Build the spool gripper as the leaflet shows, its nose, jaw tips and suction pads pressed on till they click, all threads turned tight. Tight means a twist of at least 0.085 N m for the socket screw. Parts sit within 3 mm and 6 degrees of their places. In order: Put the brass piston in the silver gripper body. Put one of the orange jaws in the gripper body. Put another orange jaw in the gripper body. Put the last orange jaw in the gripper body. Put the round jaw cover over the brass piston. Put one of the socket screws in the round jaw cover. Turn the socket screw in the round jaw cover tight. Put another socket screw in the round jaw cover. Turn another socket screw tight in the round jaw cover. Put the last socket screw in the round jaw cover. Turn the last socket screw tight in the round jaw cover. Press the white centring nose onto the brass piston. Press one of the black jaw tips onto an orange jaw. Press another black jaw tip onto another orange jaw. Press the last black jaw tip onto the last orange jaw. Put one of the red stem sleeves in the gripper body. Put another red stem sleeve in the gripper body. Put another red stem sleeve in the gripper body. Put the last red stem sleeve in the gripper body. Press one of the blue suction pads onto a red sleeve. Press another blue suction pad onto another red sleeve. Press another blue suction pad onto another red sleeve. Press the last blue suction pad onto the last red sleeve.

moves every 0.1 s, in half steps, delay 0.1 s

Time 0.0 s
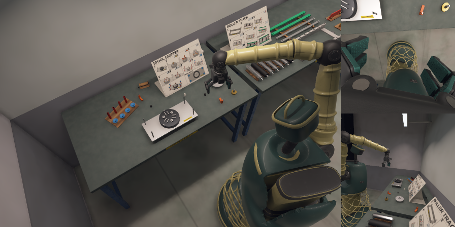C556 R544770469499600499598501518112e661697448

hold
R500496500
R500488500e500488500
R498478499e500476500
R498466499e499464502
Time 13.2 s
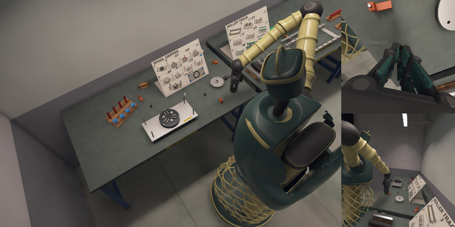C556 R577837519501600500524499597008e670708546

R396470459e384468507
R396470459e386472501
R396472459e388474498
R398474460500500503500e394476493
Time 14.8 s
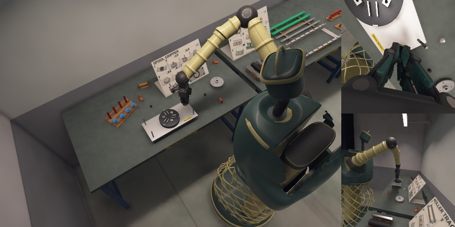C556 R488819484501600500524500597008e580700530

R396494459e416524459
R396498459e418526456
R401510460e421530455
R408518463e426534456
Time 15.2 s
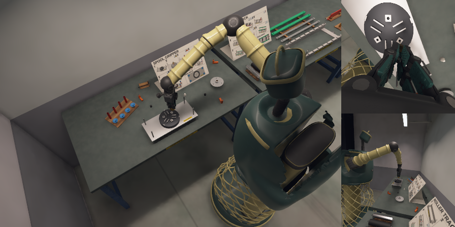C556 R468818476501600500524500597008e566705523

R436528476e443534469
R464532489
R487522498
hold
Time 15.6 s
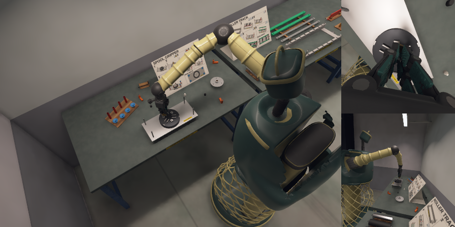C556 R456825471501600500524500597008e553713515

hold
R500498500
R502500501
R513500499
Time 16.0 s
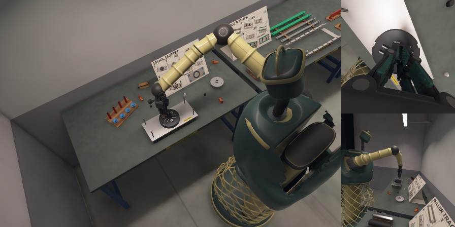C556 R456825471500600500524500597008e553712515

R525502496
R532508493
R534518495
R522526496e505510511
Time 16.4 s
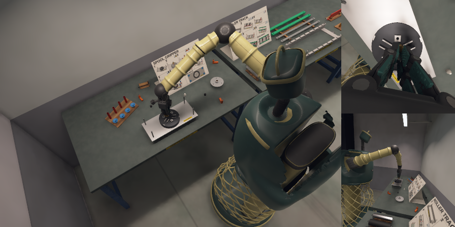C556 R462827470500600500524500597008e555710517

R510530500
R503528500
R500522500
R501518498
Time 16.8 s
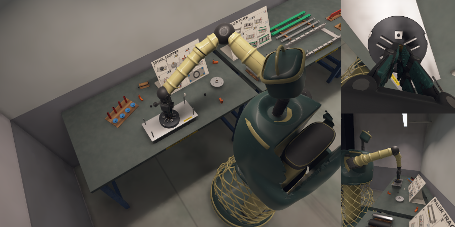C556 R463833470500600500524500597008e554713517

R501516498
R500510500
hold
hold
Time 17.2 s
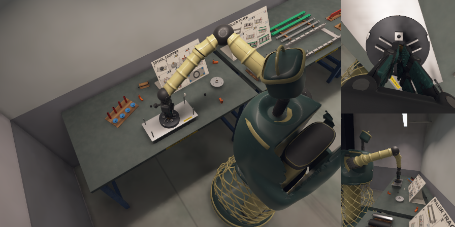C556 R463836470500600500525500597008e553715517

R500500500500500500513
hold
hold
R501500498
hold
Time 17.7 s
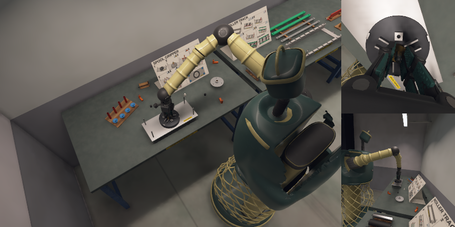C556 R463836470500600500525500597021e553715517

hold
hold
R500490500
R500478500
R500466500e512486504
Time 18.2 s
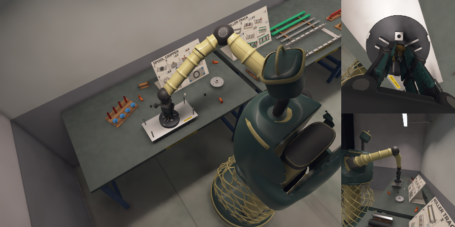C556 R463835470500600500524500597021e554714517

R505458504500500500518e518480506
R523452526500498500500e539474521
R544450552e563468536
R561460569500498500500e576474548
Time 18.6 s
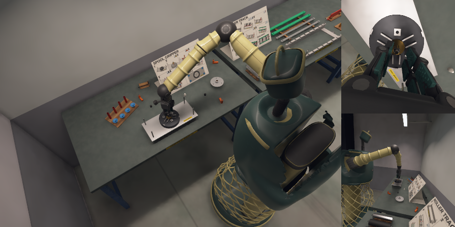C556 R466825474500600500524500597040e563708521

R567474578500496500500e580480550
R569486582e582486550
R569490582498496499500e585490547
R569492582e584496544
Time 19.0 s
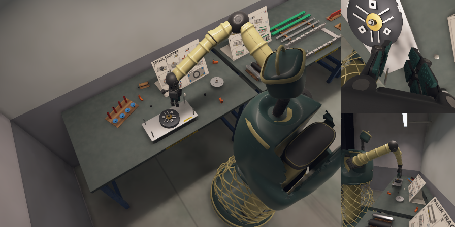C556 R481820491499600500521500598039e581704532

R571494583501498498500e584496541
R568498584501496498500e582502540
R566498583e580506536
R567502585501496498500e583508533
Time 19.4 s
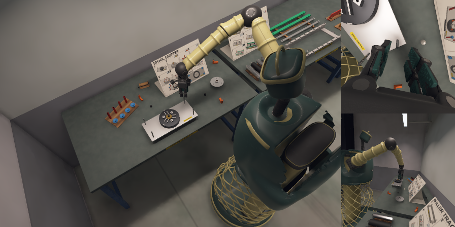C556 R496819509499600500519500598039e599704541

R567500585e582510530
R568502584501496498500e582510527
R565504584e580510523
R562506585500498500500e578512519
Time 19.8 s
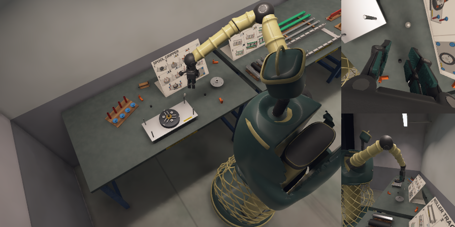C556 R511820527500600500516500599039e618707547

R562506585500496500500e576516518
R564506586e574520517
R564510586501496498500e569520513
R563512587e566522511
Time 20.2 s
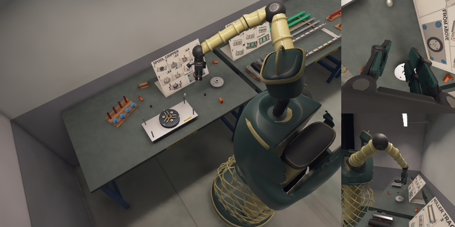C556 R525821546499600500514500599039e634711551

R559510589501496498500e562524510
R557512588e556524508
R557514588500498500500e553524506
R556516590500496500500e550526506
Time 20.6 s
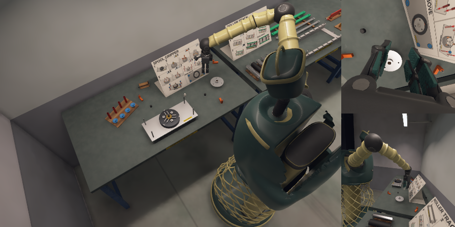C556 R536824563500600500511500599039e644715552

R553518590e540526507
R550522591501496498500e533528506
R545526592e523530506
R539528593503498500500e514530508
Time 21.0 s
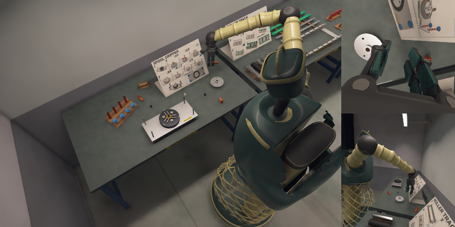C556 R550829585500600499508501600039e655723554

R531532594502496501500e500532510
R517538589e483536513
R502542583503498500500e468538514
R488538561503498500500
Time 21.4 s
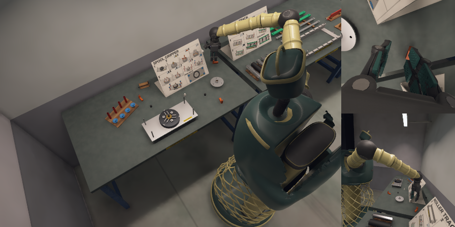C556 R555835603500600499506501600039e654729556

R481530536
R484514515
R493502503
hold
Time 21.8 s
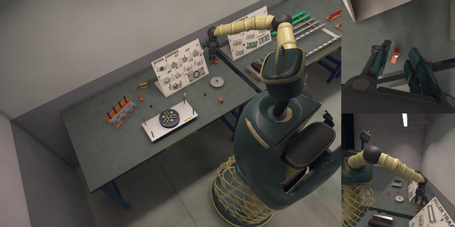C556 R553842613500600500505500600039e647734558

hold
R498500499
hold
R497498498
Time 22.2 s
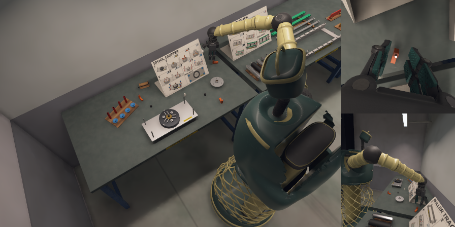C556 R553842613500600500505500600039e647734558

R497498498
hold
hold
R501514498
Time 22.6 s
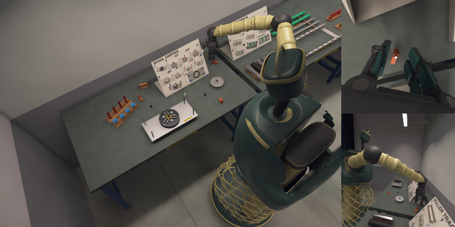C556 R553842613500600500505500600039e647734558

R501530498
R501540498
R498540499e494524505
R500536497
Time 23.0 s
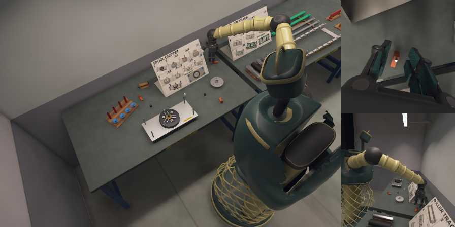C556 R553849613500600500505500600039e645738559

R501530498500502500500
R500516500
hold
hold
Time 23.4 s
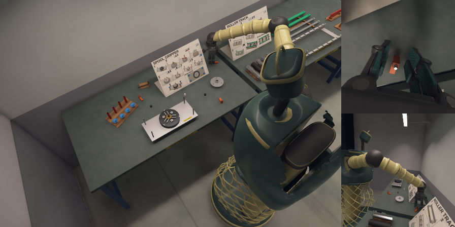C556 R553854613500600500506500600039e644740559

R500498497500500500460
hold
hold
hold
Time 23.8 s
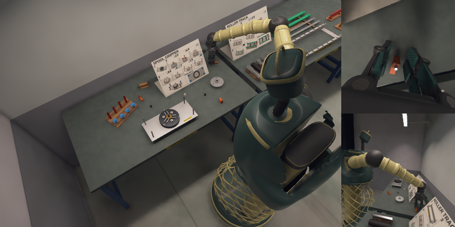C556 R553854613500600500506500600015e644740559

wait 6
R501498498
hold
hold
hold
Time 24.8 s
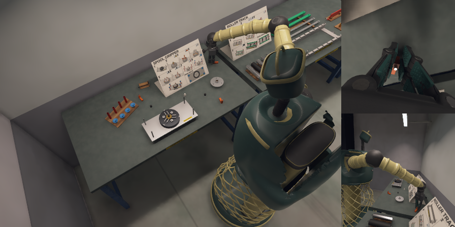C556 R553854613500600500506500600013e645740559

R500488500
R502476497
R508452486500504500500
R513430472500508500500e538458488
R508414454500514500500e542452486
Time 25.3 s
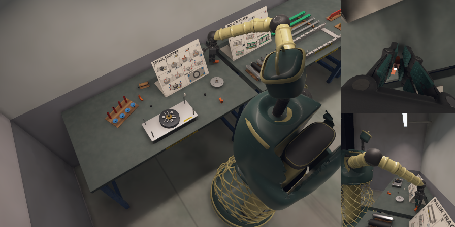C556 R554847611500600500508500600013e650734558

R499412440500516500500e535446483
R482420430498518499500e517448483
R468430422498518499500e501454486
R455444418500518497500e484456488
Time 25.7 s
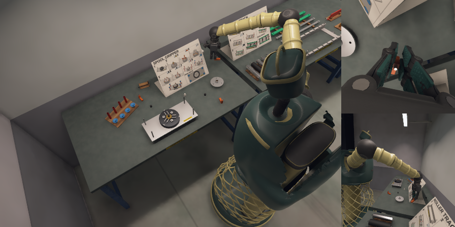C556 R553829598499600501520500598013e655723554

R447452417498518499500e470460490
R438462415498518499500e460462491
R435468416498518499500e453466490
R432474416500518500500e445468490
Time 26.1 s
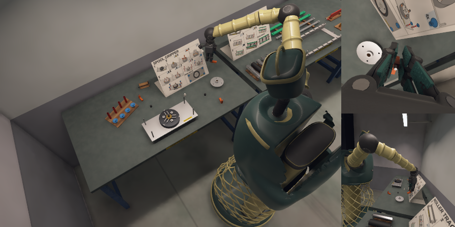C556 R541820580500600501533499594013e647714552

R431480418500518500500e441470489
R428484418499518502500e434472489
R425488419499518502500e432476488
R424490420500516500500e426478486
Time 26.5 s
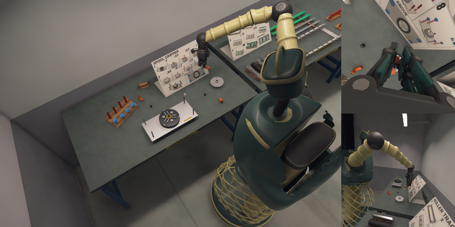C556 R526816563500600500546500589013e632708549

R426492422500516500500e423480484
R424496420499518502500e421482480
R423498422499518502500e419486479
R422500424499518502500e416488476
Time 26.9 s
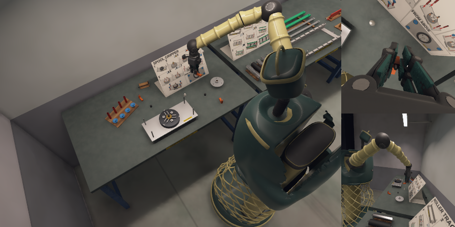C556 R509815546500600500557500582013e615704545

R424500425500518500500e416490473
R424504425500516500500e415494471
R421504425499516502500e416494466
R421506425499518502500e415498463
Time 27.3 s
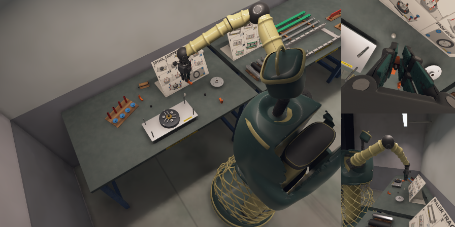C556 R493815529501600500567499574013e596702538

R421506425502518501500e417502462
R421508425502518501500e416504459
R420510430499518502500e416506456
R420510427499518502500e418508453
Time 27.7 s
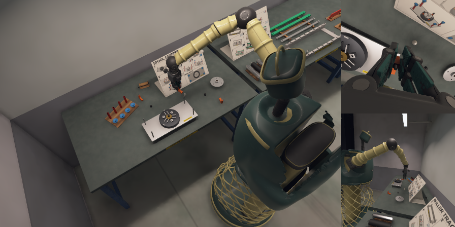C556 R475817513501600500577499564013e577703529

R421510428502516501500e419512451
R423512429502516501500e423516449
R425514436499516502500e429518451
R442510451499510502500e447516461
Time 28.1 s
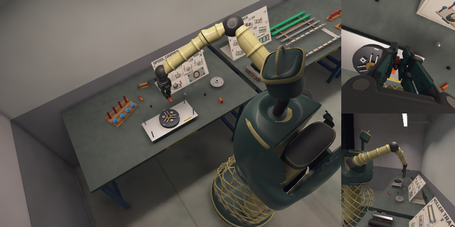C556 R458819498501600500585499553013e560706518

R460506466e464512474
R481504482e484508488
hold
hold
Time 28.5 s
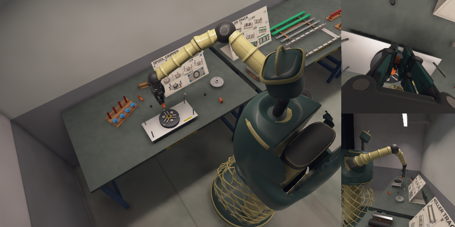C556 R450821492500600500586500551013e555708515

hold
hold
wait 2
R500500503
hold
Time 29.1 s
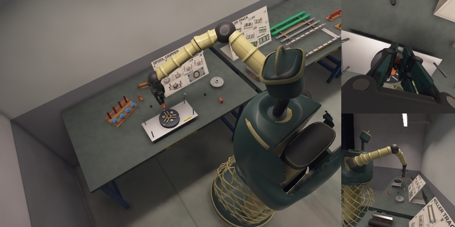C556 R450821492500600500586500551013e555708515

R500500500500502500500
hold
R501500496
R508504486
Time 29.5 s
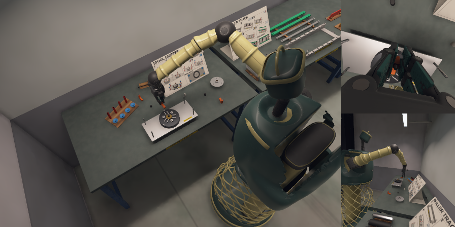C556 R450821492500600500587500550013e555708515

R515510476
R516524475
R511538481e492514501
R506544492e489522505
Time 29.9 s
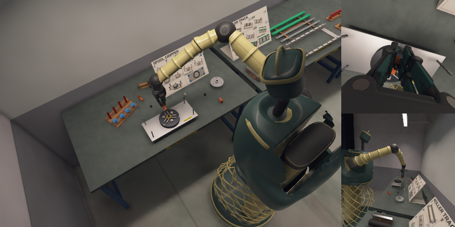C556 R453824487500600500587500550013e554708514

R502542497e490522503
R501532498e492516501
R501522498e493512500
R500518500e494510501
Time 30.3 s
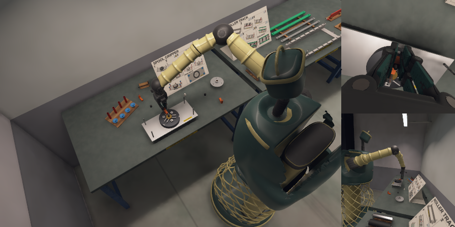C556 R454833487500600500587500550013e552712514

R500520500e494512501
hold
hold
R501500498
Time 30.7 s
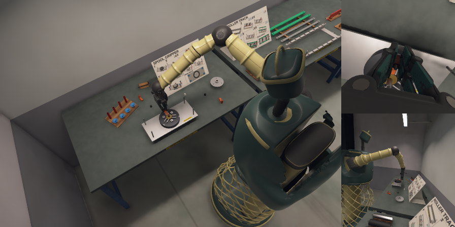C556 R454836487500600500587500550013e551714514

hold
R500500500
hold
R500500500502500501515
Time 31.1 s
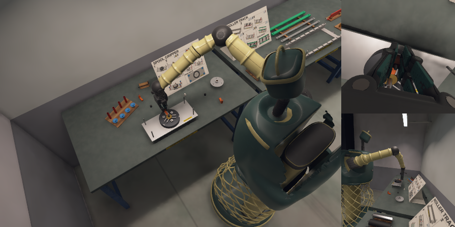C556 R454836487500600500587500550013e551714514

hold
R500500500500500500500
hold
hold
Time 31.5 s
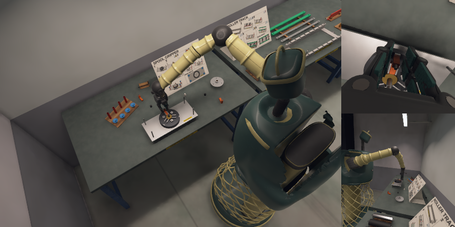C556 R454836487500600500587500550028e551713514

hold
R501480498
R500460500
R500440500e517470500
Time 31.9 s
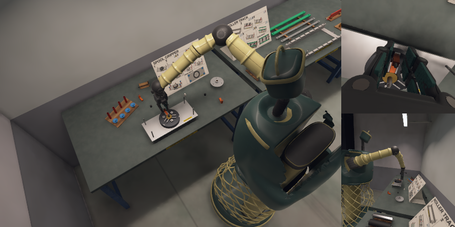C556 R454832487500600500587500550028e552711514

R501432498e522468501
R500438500e518470499
R500456500e511480498
R498476499e506490499
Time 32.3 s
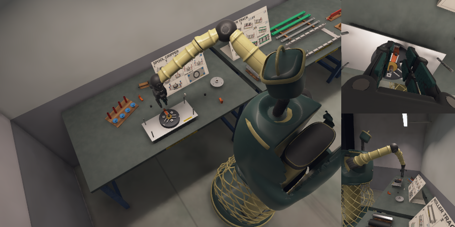C556 R454819487500600500587500550028e556704514

R498492499
hold
hold
B500500503
B500500511
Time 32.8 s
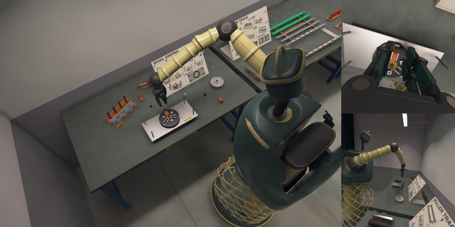C556 R454818487500600500587500550028e556704513

B499500523
R497500498 B499500535
R498500496 B499500545
R498500496 B498500555
